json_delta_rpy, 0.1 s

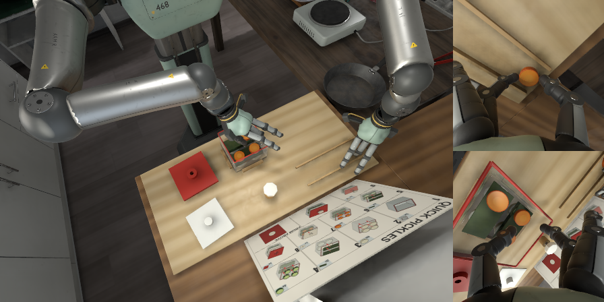R 472 28 107, 28 31 -91, 63 66 42, 40, tips 0 -30 145, 23 92 138, 0 28 147, -23 92 137. L 625 354 30, 0 -5 -100, -54 84 -4, 34, tips 0 27 145, 23 -102 129, 0 -24 147, -23 -103 129. Base. Camera 777 -138 761, -43 11 -90, 44 89 -10

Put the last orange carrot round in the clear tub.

{"right": {"position": {"x": 8.4, "y": -14.2, "z": 8.7}, "rotation": {"roll": -1.0, "pitch": 0.9, "yaw": 3.1}, "grip": 0.30, "thumb": {"thumb_x": 0.0, "thumb_y": 1.3, "thumb_z": 0.9}, "index": {"index_x": 0.0, "index_y": 1.8, "index_z": -1.5}, "ring": {"ring_x": 0.0, "ring_y": 1.9, "ring_z": -1.5}}, "left": {"grip": 0.13}}
